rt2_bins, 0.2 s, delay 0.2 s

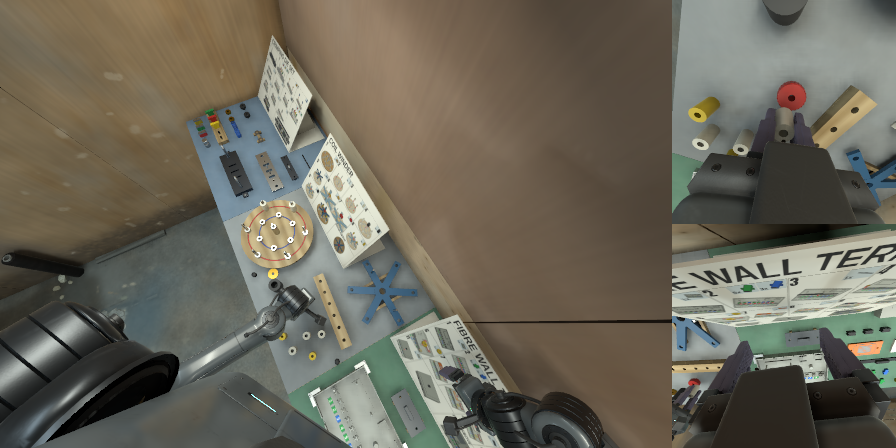R 221 -325 227, 0 0 -100, -50 -87 0, 94. L 204 158 57, 1 0 -100, 96 -26 1, 25. Base. Head 29 68. Camera 210 28 969, 33 18 -93, 48 -88 0

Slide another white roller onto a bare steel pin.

0 128 128 128 128 128 128 0 141 160 142 128 128 128 255 128 128 128 128 128
